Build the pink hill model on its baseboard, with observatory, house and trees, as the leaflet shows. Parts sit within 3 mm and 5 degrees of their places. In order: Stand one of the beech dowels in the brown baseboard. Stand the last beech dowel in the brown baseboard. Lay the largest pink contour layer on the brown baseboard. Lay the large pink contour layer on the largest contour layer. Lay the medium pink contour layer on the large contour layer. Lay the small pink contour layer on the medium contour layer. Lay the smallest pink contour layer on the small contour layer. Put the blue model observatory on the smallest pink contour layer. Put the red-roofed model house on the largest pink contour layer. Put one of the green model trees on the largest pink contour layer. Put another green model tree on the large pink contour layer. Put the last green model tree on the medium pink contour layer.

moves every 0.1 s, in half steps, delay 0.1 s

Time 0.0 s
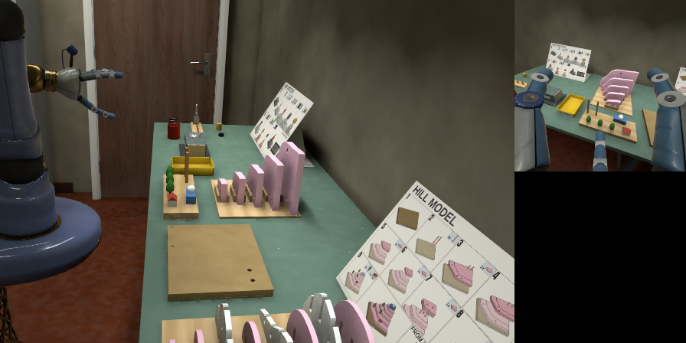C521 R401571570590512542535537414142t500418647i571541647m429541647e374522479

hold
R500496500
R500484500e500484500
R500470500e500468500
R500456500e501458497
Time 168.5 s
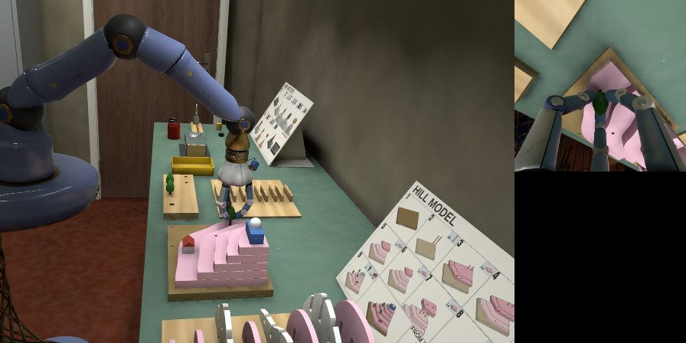C521 R494636516498600496545497411020t500483646i515509646m483510646e431527501

R499504496
R497504497
R497504497
R499502496
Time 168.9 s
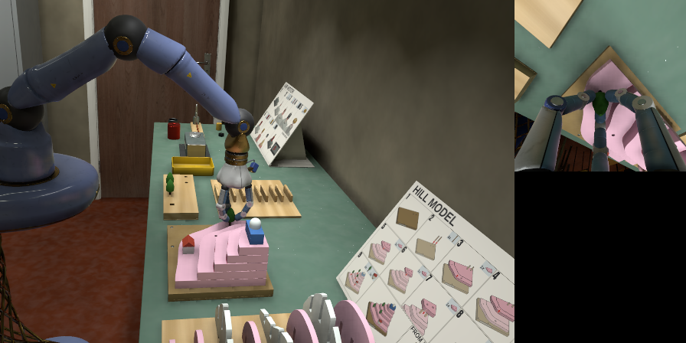C521 R494637516499600496545497411020t500483646i515509646m483510646e431527501

hold
hold
hold
R500502500
Rt500506498i493496497m507497497
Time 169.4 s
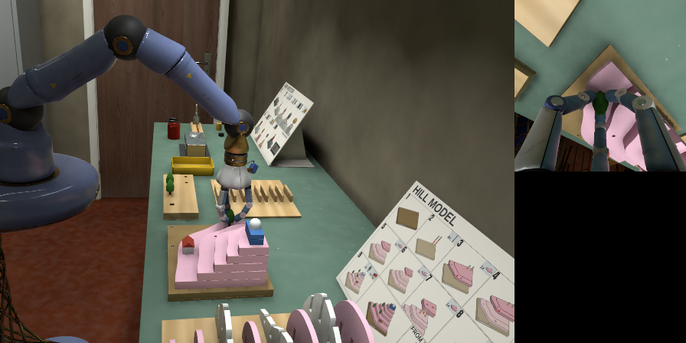C521 R494637515499600496545497411020t500483646i515509646m483510646e431527501

R499502498t500502499i498499499m503499499
Rt500499500i501500500m499500500
Rt500499500i501501500m499500500
Rt500498500i501501500m498501500
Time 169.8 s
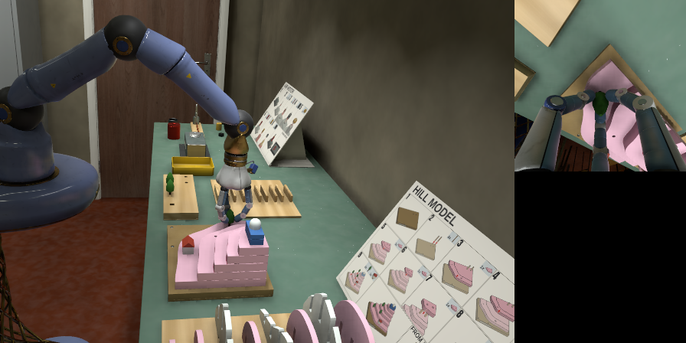C521 R494638515499600496545497411022t500482647i516509646m482510646e431527501

Rt500498500i502501500m498501500
Rt500494500i505503500m495503500
Rt500492500i507504500m494504500
Rm496502500
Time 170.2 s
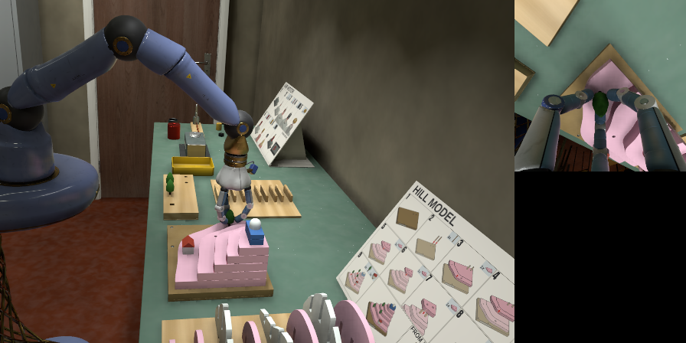C521 R494638515499600496545497411030t500477647i519511646m479512646e431527501

Rt500496500
R500496500
R500476500
R501452502t500497500i503502500m498502500
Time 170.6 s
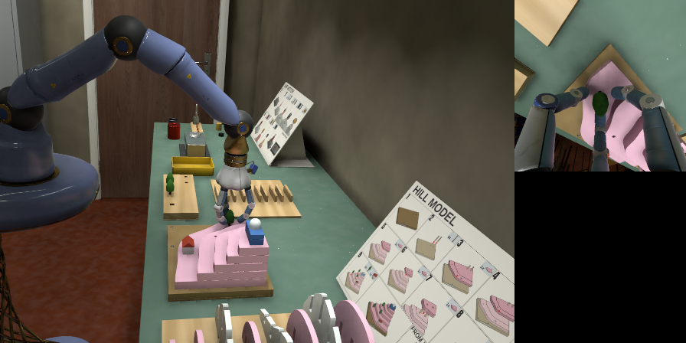C521 R494637515498600496545497411039t500472647i524514646m476514646e430526501

R497434508501500497500
R490430519502498495500t500498500i502501500
R473442545505496485500e450444505
R457458575509494475500
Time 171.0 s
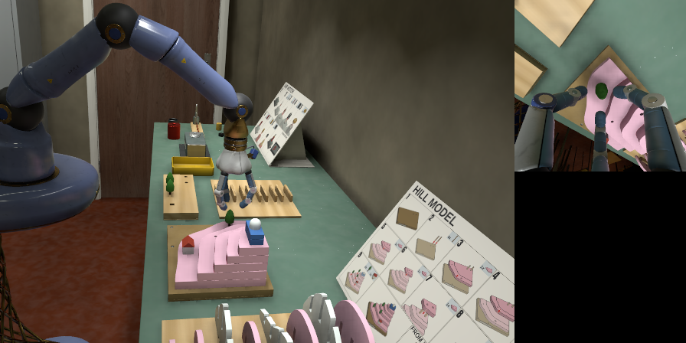C521 R493624518502600497546496411045t500470647i526515647m474515646e423517502

R446470591511492470500
R444476596512492471500
R441482595510494477500
R436488593507494484500
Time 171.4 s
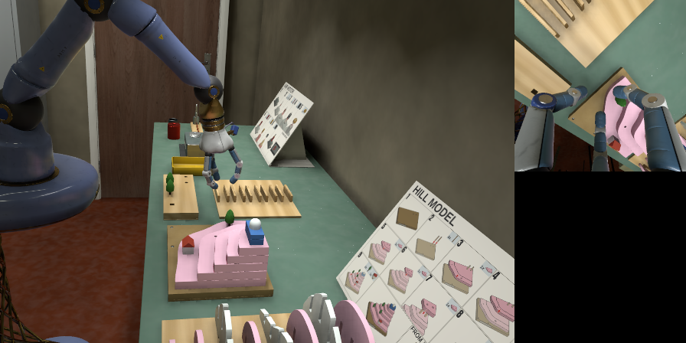C521 R483618537523597505549492413045t500470647i526515647m474516646e409505510

R430494588504492494500
R426500584501492502500
R424506578497494510500
R420512575494494517500e498502527
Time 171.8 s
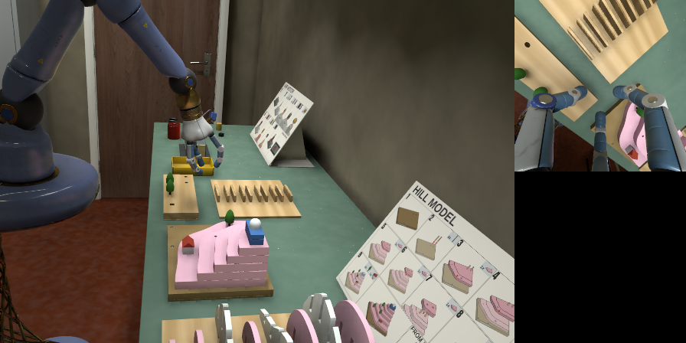C521 R468617556527596507553492416045t500470647i526515647m474516646e402501519

R417516572493492525500
R418518570491492527500
R421520566491494527500
R427524560491496525500
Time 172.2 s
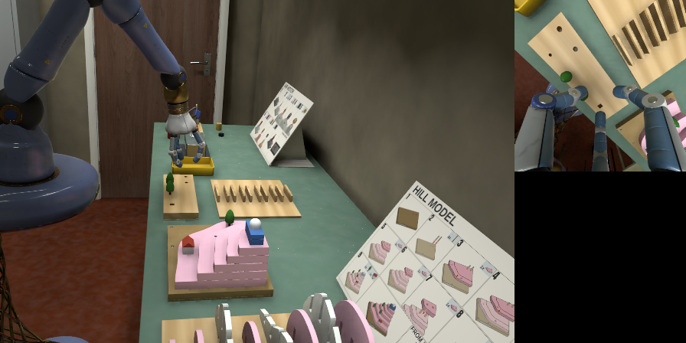C521 R450620571510599503558496419045t500470647i526515647m474516646e405504525

R451532539494496517500
R478538520
R493526505
R498510501501500502500
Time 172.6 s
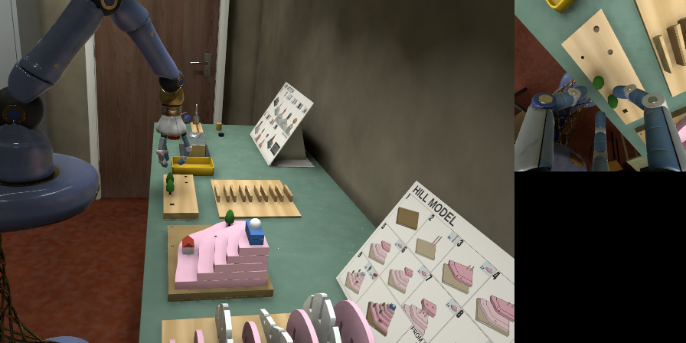C521 R441627578500600499560499420045t500470647i526515647m474516646e409508530

hold
hold
hold
hold
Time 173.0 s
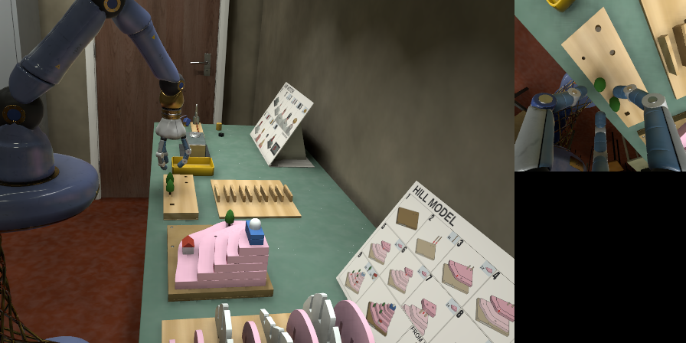C521 R441628578499600500560500420045t500470647i526515647m474516646e409508530

hold
R500518500t500502500i498499500m501499500
R501536502t500506498i494496498m506496498
R501544502t500502500i499499500m501499500
R500542500t500505498i494497498m505497498
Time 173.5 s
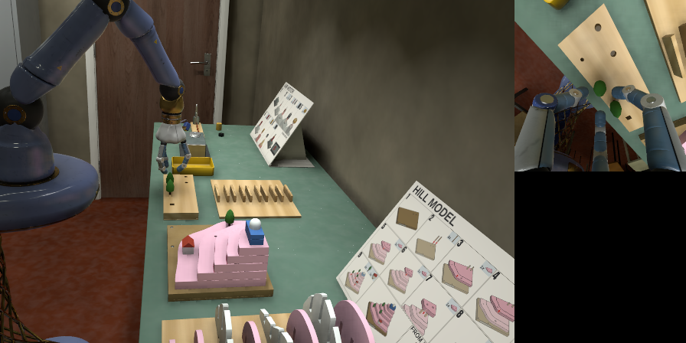C521 R442634579499600499560500420037t500473646i523513646m477513645e412511533

R497538499t500498501i502501501m498501501e518520512
R500534500e517518510
R500520500i503502501e509510507
Re501502504
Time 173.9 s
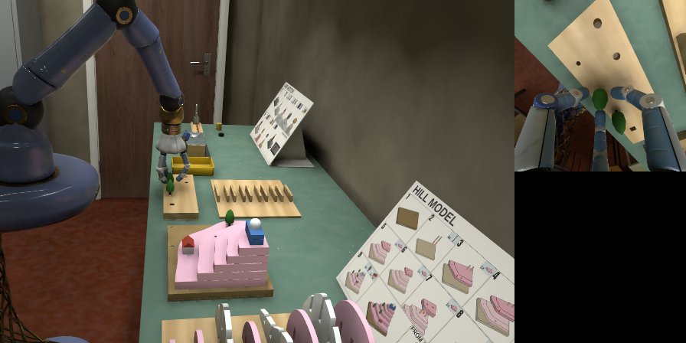C521 R441641579499600499560500420040t500472647i524514646m476514646e416514535

hold
Rt500503500i498499500m502499500
Rt500505500i496498500m504498500
Rt500505500
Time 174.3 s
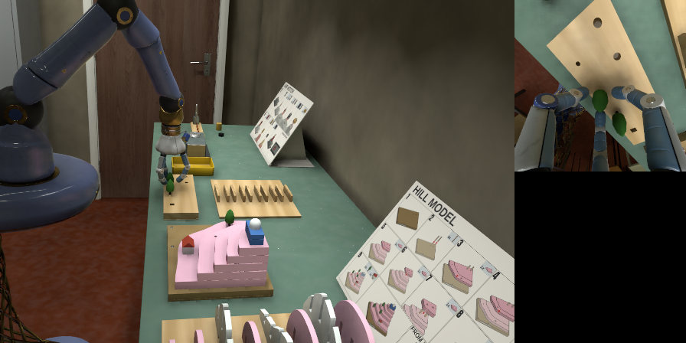C521 R441641579499600499560500420037t500474647i523513646m477513646e415514535

Rt500505500i496498500m504498500
Rt500505500i496498500m504498500
Rt500505500i496498500m504498500
Rt500505500i496498500m504498500
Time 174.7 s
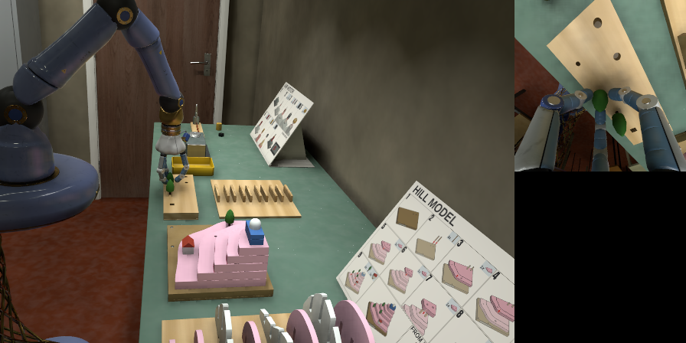C521 R441641579499600499560500420026t500481647i518511646m481511646e415514535

Rt500505500i496497500m504498500
Rt500501500i500499500m501499500
Rt500504498i495497498m505497498
Rt500508496i490494495m510494495
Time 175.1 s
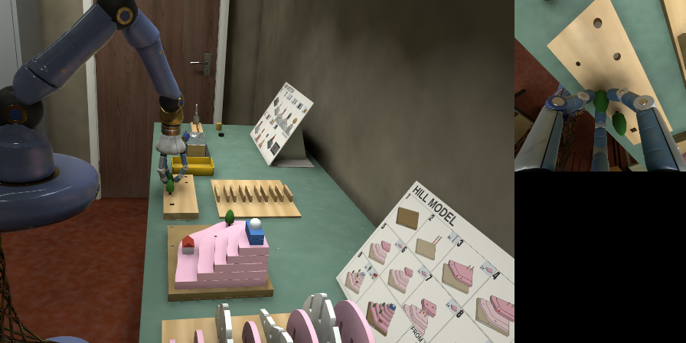C521 R441641579499600500560500420022t500483647i517510647m483510647e415514535

Rt500511494i486492492m513492492
hold
Rt500510495m512493494
hold
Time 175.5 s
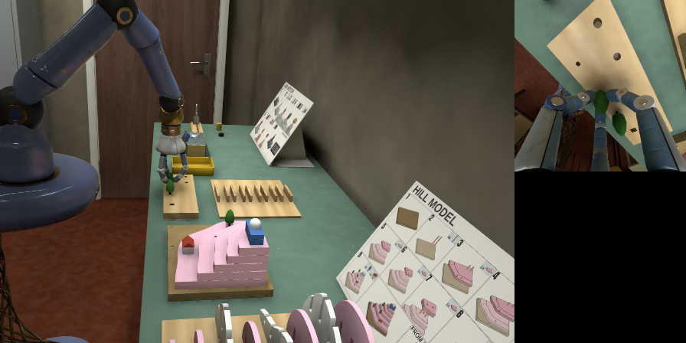C521 R441641579499600500560500420020t500484646i516509646m484509646e415514535

R500496500
R500476500
R500452500
R501432497499500498500
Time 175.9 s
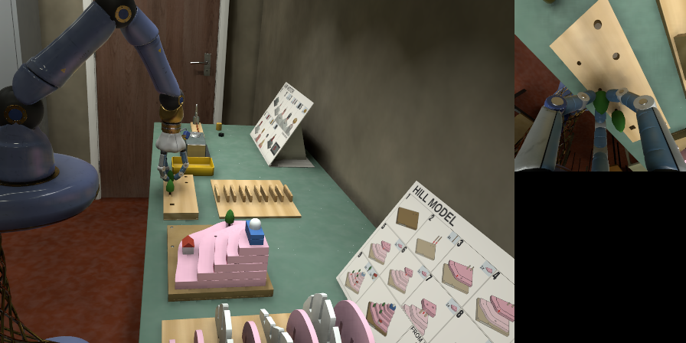C521 R441636579500600500560500420020t500484646i516509646m484509646e413512533

R506426493501500497500
R523430478504500490500
R543440457506500483500
R560454439509500475500
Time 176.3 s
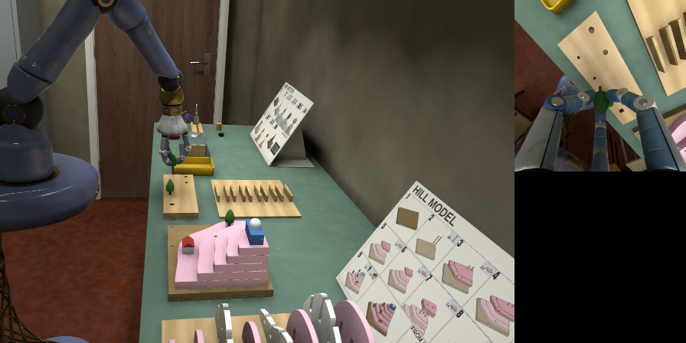C521 R446621574507600502560498420020t500484646i516509646m484509646e404503526

R570468429511500470500e464472454
R574476421510500472500e473480455
R570480418508500477500e481486458
R564484412506500483500e492492458
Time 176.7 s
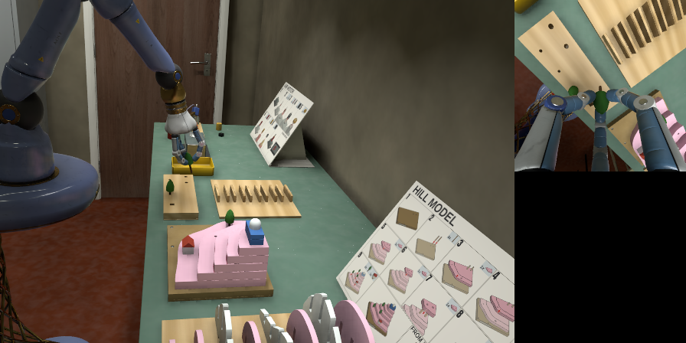C521 R461616558526596510559492420020t500484646i516509646m484509646e398499517

R559490405e500498452
R555494400e512506450
R549498401497500503500e520510447
R543502397494500511500e526516446
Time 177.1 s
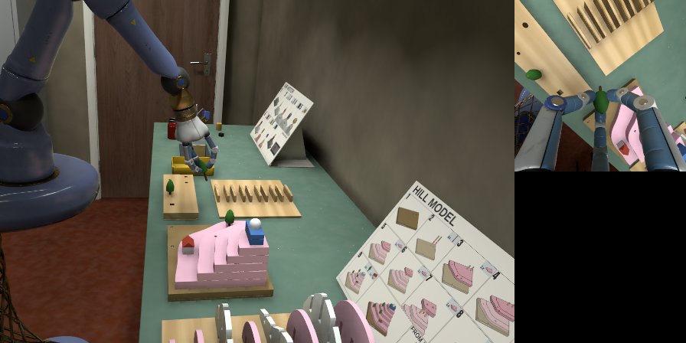C521 R473614538529595510559491420020t500484646i516509646m484509646e400499506

R540504396493502516500
R538506396492502518500
R535508395490500519500
R534510396491500521500
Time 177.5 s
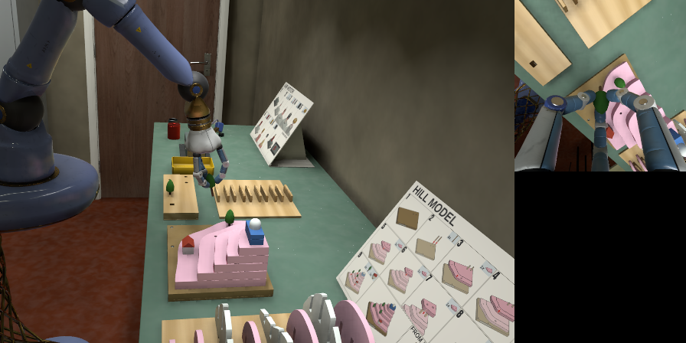C521 R480615515516599505559495420020t500484646i516509646m484509646e406505496

R534510396491500521500
R533514399491502521500e545544461
R527520412490500517500e542544466
R517532441494500511500
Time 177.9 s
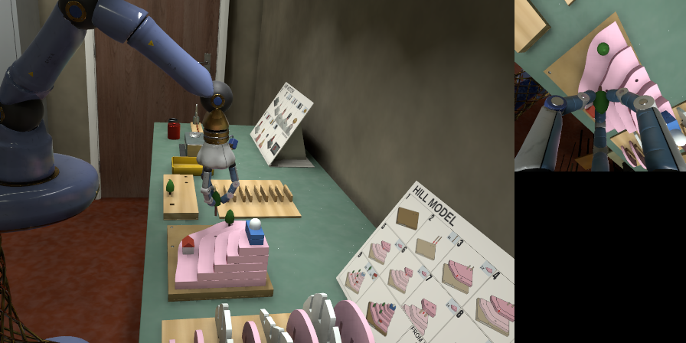C521 R486619494501600500560499420020t500484646i516509646m484509646e415514487

R507538475
R502526495498500501500
hold
hold
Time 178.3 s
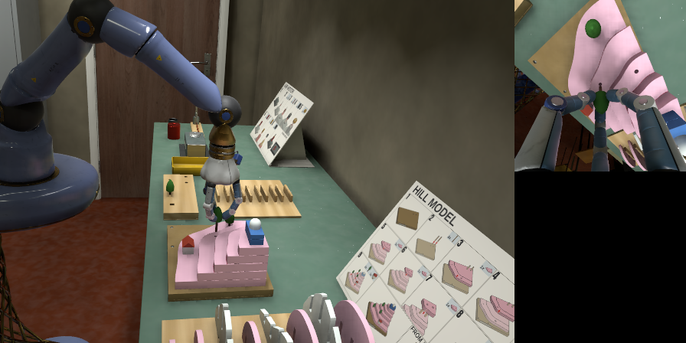C521 R487624491499600499560500420020t500484646i516509646m484509646e419517486

hold
R500500500
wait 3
R498502501497500499500
R498506501497500497500
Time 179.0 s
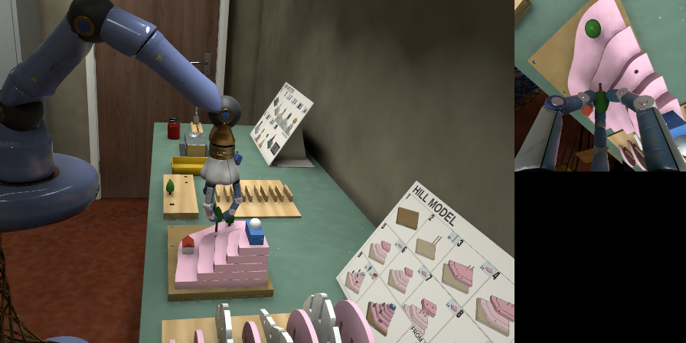C521 R486624491499600498560499420020t500484646i516509646m484509646e419517486

R498510501496500495500
R498510501
R498510501
R500510500
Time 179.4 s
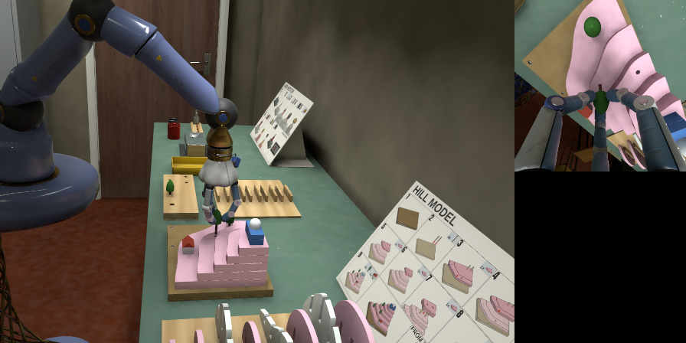C521 R486626491502600496560496420020t500484646i516509646m484509646e419517487

R500512500
R500510500
R500510500
R500512500
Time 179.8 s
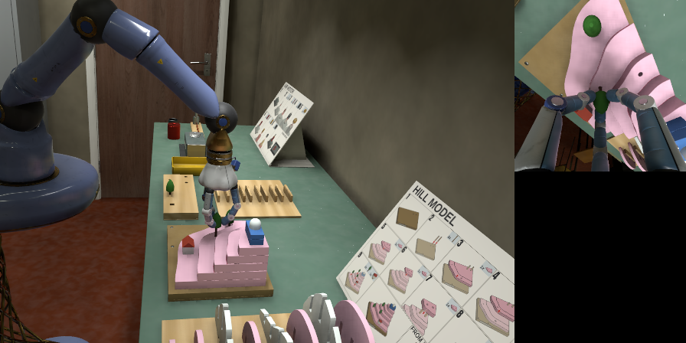C521 R486629491501600496560496420020t500484646i516509646m484509646e420518487

R500512500m513495494
R502510499
R502508499
R502508499
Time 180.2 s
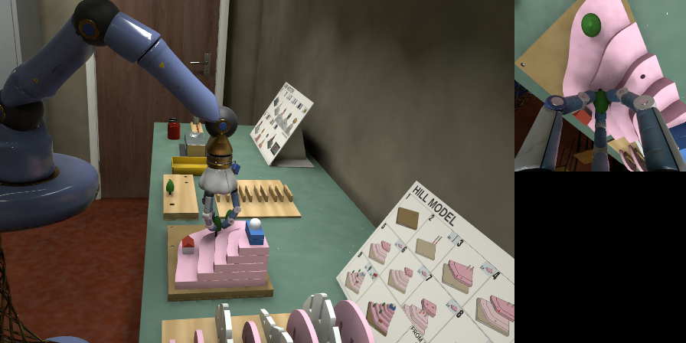C521 R486631491501600496560496420020t500484646i516509646m485510646e421519487

R502506499
R502506499
R502506499
hold
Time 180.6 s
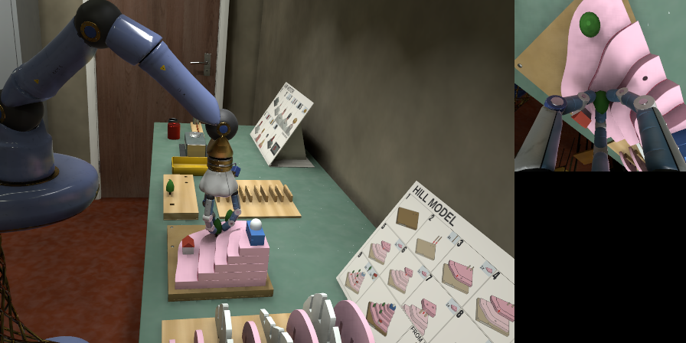C521 R487632491501600496560496420020t500484646i516509646m485510646e421520487

R500498500
hold
hold
hold
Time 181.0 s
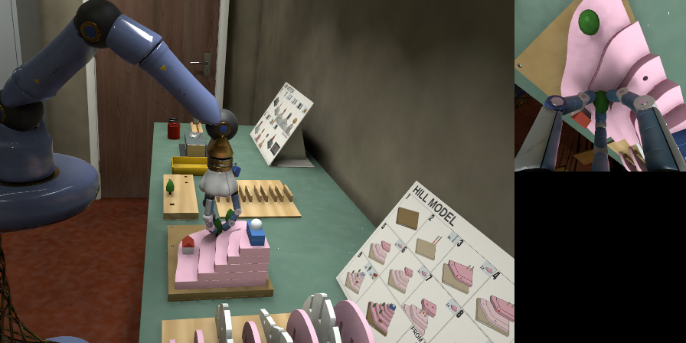C521 R487632491501600496560496420020t500484646i516509646m485510646e421520487

hold
hold
R498496501
hold
R498498501t500509496i486493492m512493494
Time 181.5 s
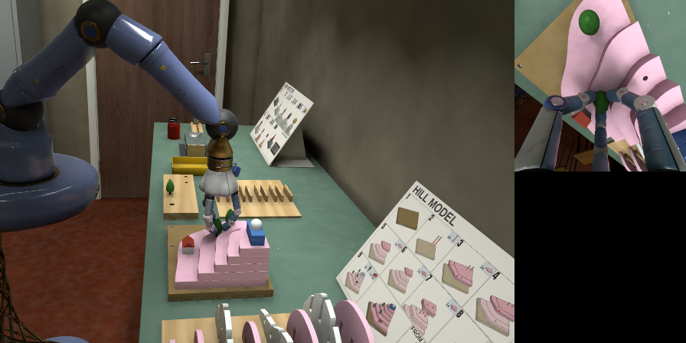C521 R487632491502600496560496420020t500484646i516509646m485510646e421519487

R498500501
hold
hold
hold
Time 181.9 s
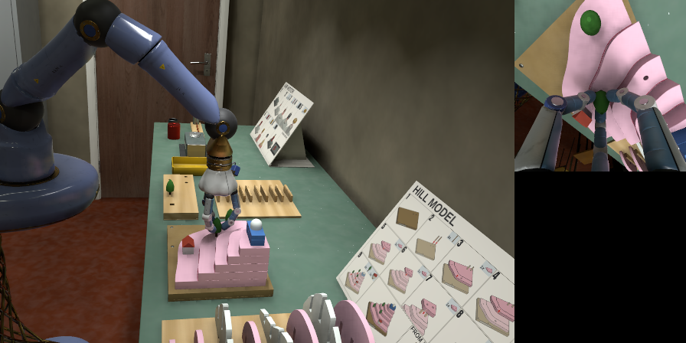C521 R486632491502600496560496420020t500484646i516510646m484509646e421519487

R498500501
R496500501
R496502501
R498504501t500507497i490494495m509495496
Rt500502499i496498499m503498499
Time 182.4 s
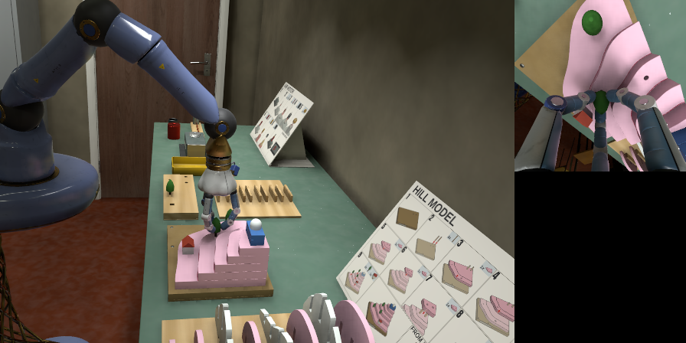C521 R486632491502600496560496420020t500484646i516510645m484509646e421519487

Rt500499500i501500500m499500500
Rt500499500i501501500m499501500
Rt500498500i501501500m499501500
Rt500498500i502501500m498501500
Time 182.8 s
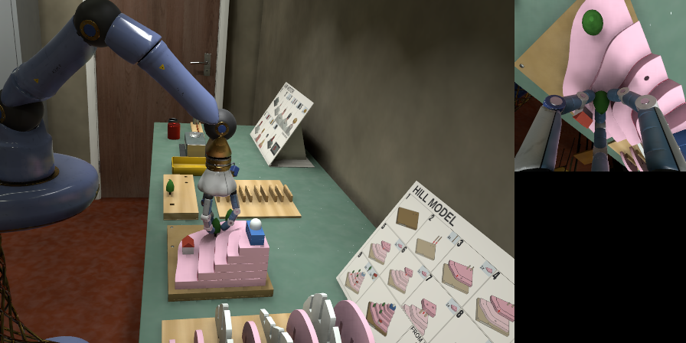C521 R486632491502600496560496420024t500482646i518511646m483510646e421519487

Rt500493500i505503500m495503500
Rt500493500
Ri503501500
hold
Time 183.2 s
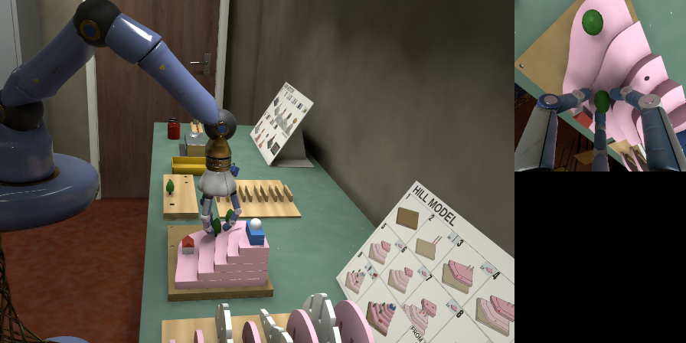C521 R486632491501600496560496420035t500475646i522513646m478513646e421519487

R498496501
R498478501
R501456502t500496500i503502500m497502500
R500438504i504502500m496502500
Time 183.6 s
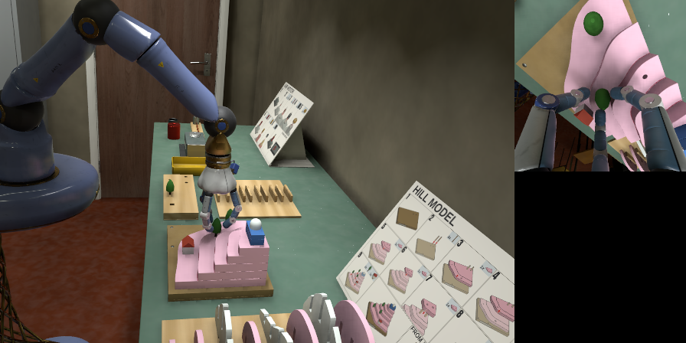C521 R486628492502600496560496420037t500473646i523513646m477513646e419517487

R498432516501502497500
R490444545504502488500
R484460578507504480500
R480474596509506475500
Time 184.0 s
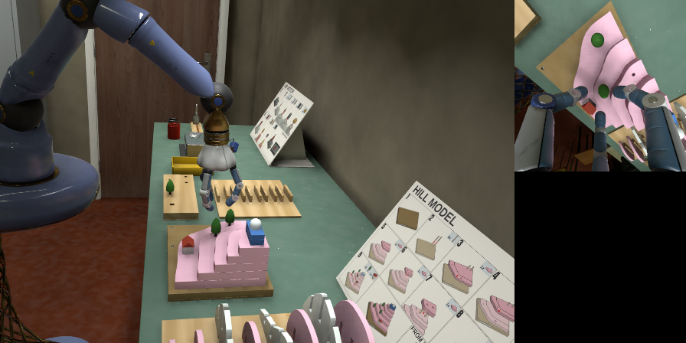C521 R484616501510599498558493419044t500470646i526515646m474515646e411508492

R481482603511506474500
R476484602509504475500e459468538
R474486601508504477500e463472541
R466492602509504484500
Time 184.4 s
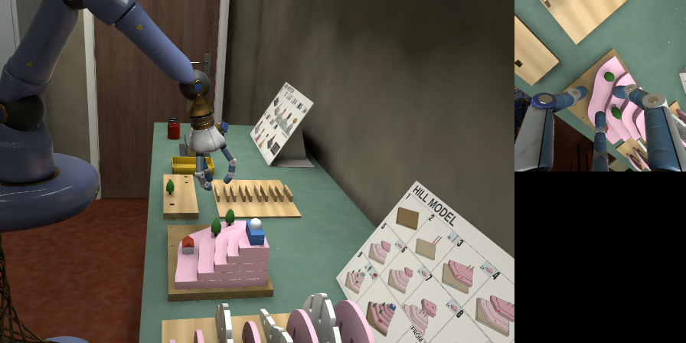C521 R481613522528596503553487416044t500470646i526515646m474515646e402501502

R459498601507506491500
R449506592504506499500
R441510584502506506500
R434516578500506515500
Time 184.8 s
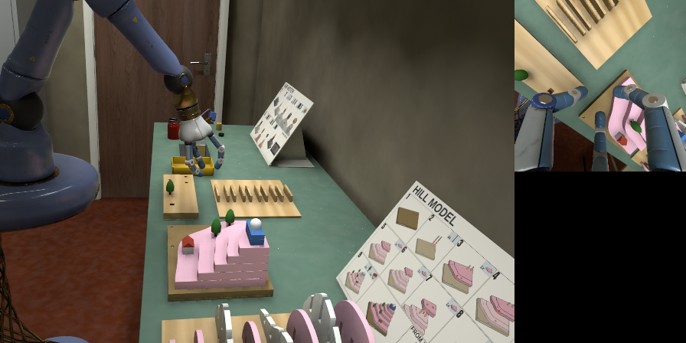C521 R471613542531595505549489413044t500470646i526515646m474515646e398498512

R428522572498506522500
R425526567496506527500
R423528561495506530500
R426532558495504530500
